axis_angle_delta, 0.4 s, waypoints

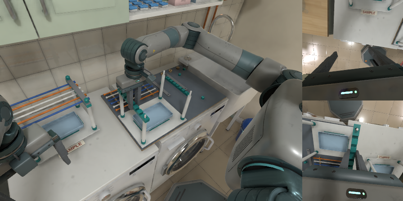R 553 35 214, 2 0 -100, 30 95 0, 22. L 532 435 264, 0 0 -100, 0 -100 0, 128. Base. Camera 232 421 736, 37 -61 -70, -81 -58 7

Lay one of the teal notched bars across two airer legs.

right position: 0.0 0.1 0.0; rotation: -0.65 0.76 0.03 0.1; gripper: 3.2
left position: 0.0 0.0 0.0; rotation: 0.64 -0.76 0.08 0.1
base: 0.0 0.0 0.0
